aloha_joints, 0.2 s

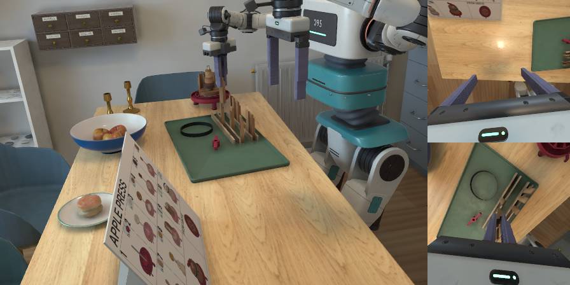R joints 72 68 -63 120 -90 103 119, 382 -310 207, 0 0 -100, -93 -36 0, 12. L joints 117 60 -90 101 108 -110 44, 420 320 356, 0 0 -100, 0 -100 0, 128. Torso joints 376. Base. Camera 863 1198 640, -25 -88 -40, -95 30 -6
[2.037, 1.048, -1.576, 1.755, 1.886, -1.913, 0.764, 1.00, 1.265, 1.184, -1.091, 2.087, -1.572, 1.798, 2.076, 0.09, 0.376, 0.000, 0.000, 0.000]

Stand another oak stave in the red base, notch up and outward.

[2.037, 1.048, -1.576, 1.755, 1.886, -1.914, 0.764, 1.00, 1.246, 1.333, -1.057, 2.013, -1.562, 1.785, 1.495, 0.00, 0.376, 0.000, 0.000, 0.000]
